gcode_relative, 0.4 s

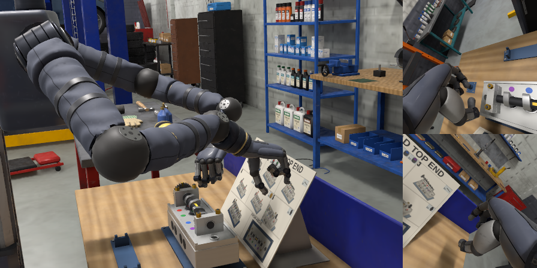R 553 -295 1056, 26 -6 -96, 96 2 26, 29, tips 15 16 124, 15 77 125, 6 43 74, -9 40 66, -21 39 59. L 448 -114 1007, 2 -11 -99, 82 57 -5, 11, tips 17 -28 106, 17 -66 108, 6 -43 74, -9 -40 65, -21 -39 60. Base. Camera 53 -1274 1452, 30 92 -23, 95 -32 -5

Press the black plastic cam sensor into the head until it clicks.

T1 G91 G1 X-61.5 Y-10.3 Z-36.2 A4.4 B4.6 C-14.4 S14.4
T1 M100 (thumb) 0.9 14.4 -2.0
T1 M100 (index) 0.9 -16.1 -1.9
T1 M100 (middle) 0.0 -0.1 -1.9
T1 M100 (ring) 0.0 1.1 -2.0
T2 G91 G1 X38.9 Y-0.2 Z28.4 A-5.1 B-0.7 C15.2 S12.0
